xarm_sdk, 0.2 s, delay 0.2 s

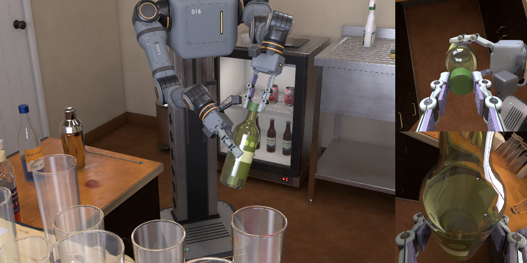R 756 -95 989, 79 35 -50, 58 -68 45, 69. L 717 -46 1115, 24 -39 -89, -81 -58 4, 32. Camera 1932 -561 1588, -89 25 -39, 28 96 -2
right.set_servo_cartesian([755.9, -94.6, 988.9, 138.1, -47.7, 74.1])
right.set_gripper_position(550)
left.set_servo_cartesian([717.1, -46.2, 1114.6, 177.5, -27.0, -53.2])
left.set_gripper_position(254)

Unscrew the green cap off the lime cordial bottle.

right.set_servo_cartesian([755.2, -94.5, 990.6, 137.7, -47.6, 74.4])
right.set_gripper_position(474)
left.set_servo_cartesian([714.7, -43.4, 1121.2, 174.6, -26.5, -46.9])
left.set_gripper_position(0)
